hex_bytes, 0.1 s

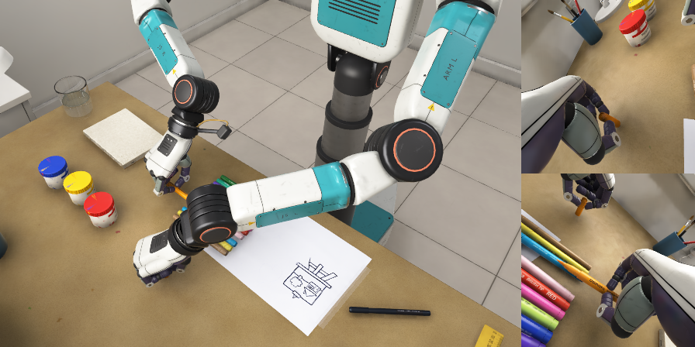R -185 712 625, 0 100 0, -66 0 -75, 0, tips 18 37 104, 20 56 103, 7 32 71, -8 29 64, -17 31 57. L -177 714 423, 0 100 0, 100 0 0, 0, tips 18 -35 104, 19 -58 104, 6 -34 83, -8 -31 75, -17 -31 66. Camera 739, 0 72 69, 100 -1 0

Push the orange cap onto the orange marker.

800800800800800800FFF8008008008008008008008008008008008008008008007FD7FF7BE800800800FFF8008008008008008008008008008008008008088107F3
